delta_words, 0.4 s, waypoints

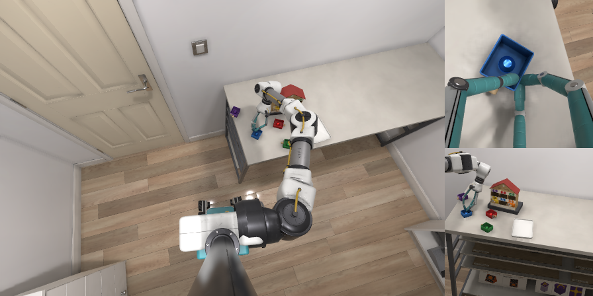R 204 1128 562, -23 88 -41, -87 0 49, 0, tips 0 -6 199, 4 4 199, -5 4 199. Base. Camera 1154, 0 93 36, 100 0 0

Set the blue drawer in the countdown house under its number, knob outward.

R right 2 up 6 away 1 cw 3 open 17t500519492i482486490m518487490 B500499500
